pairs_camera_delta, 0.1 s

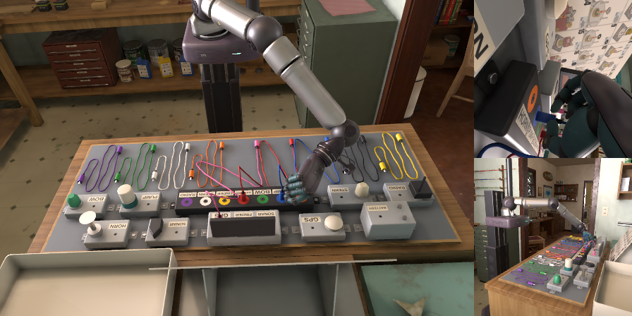R 128 99 976, -80 40 45, -10 65 -76, 5, tips 15 32 107, 18 59 110, 6 45 63, -10 43 56, -22 42 51. Base. Camera 1708, -6 -73 -68

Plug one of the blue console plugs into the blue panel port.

position x=+22 y=-32 z=-24 rotation rx=-1.7 ry=+10.3 rz=-10.1 grip=+19 thumb thumb_x=+0 thumb_y=-16 thumb_z=+0 index index_x=-2 index_y=+19 index_z=-2 middle middle_x=+0 middle_y=-1 middle_z=+5 ring ring_x=+0 ring_y=+0 ring_z=+3 little little_x=+0 little_y=-2 little_z=+4 | base forward=+0 left=+0 turn_left=+0.0
